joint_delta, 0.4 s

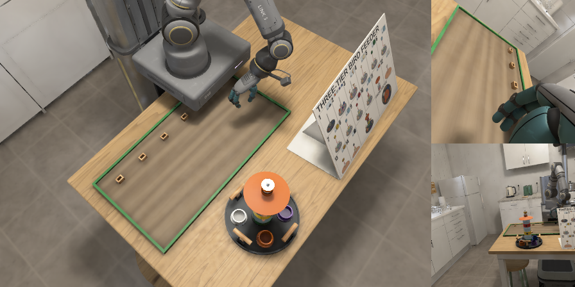R joints -45 16 -24 135 -19 61 154, 283 7 134, 1 -1 -100, -51 -86 0, 26, tips 12 20 104, 20 59 106, 5 59 105. Torso joints 558. Base. Camera 652 -477 1001, -35 32 -88, 76 64 -7

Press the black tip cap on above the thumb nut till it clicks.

R435628600440674481633501t500500500i500500500m500500500
